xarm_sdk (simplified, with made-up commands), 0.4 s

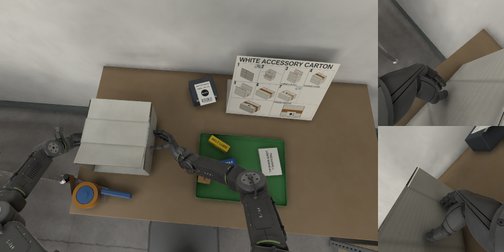R 515 118 97, 8 100 -1, 94 -8 -35, 72, tips 13 -3 105, 18 81 105, 4 82 105, -11 81 102, -24 81 89. L 534 411 83, 28 -78 -56, -42 -62 66, 8, tips 13 -31 103, 18 -52 105, 3 -52 105, -11 -52 102, -23 -54 92. Base. Camera 247 -39 1066, 32 0 -95, 0 -100 0
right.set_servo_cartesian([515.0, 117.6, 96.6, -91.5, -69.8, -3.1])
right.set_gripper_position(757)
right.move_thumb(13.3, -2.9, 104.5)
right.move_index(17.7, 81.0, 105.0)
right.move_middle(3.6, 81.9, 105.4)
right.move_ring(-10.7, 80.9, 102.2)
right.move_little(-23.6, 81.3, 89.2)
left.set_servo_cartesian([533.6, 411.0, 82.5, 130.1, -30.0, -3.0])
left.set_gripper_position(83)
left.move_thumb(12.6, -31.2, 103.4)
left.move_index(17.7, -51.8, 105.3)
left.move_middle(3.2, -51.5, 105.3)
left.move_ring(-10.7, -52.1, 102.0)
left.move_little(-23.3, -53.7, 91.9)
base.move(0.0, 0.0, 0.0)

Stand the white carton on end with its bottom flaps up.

right.set_servo_cartesian([506.1, 113.7, 112.5, -91.1, -64.6, -6.3])
right.set_gripper_position(518)
right.move_thumb(13.0, 8.9, 105.6)
right.move_index(17.7, 73.7, 106.0)
right.move_middle(3.6, 76.8, 105.4)
right.move_ring(-10.7, 81.1, 102.2)
right.move_little(-23.4, 80.6, 89.4)
left.set_servo_cartesian([537.2, 396.6, 96.8, 130.0, -29.9, -5.8])
left.set_gripper_position(335)
left.move_thumb(6.7, -7.7, 105.6)
left.move_index(17.6, -51.6, 105.5)
left.move_middle(3.2, -51.7, 105.3)
left.move_ring(-10.7, -52.2, 102.0)
left.move_little(-23.2, -53.9, 91.9)
base.move(0.1, -0.1, 0.0)
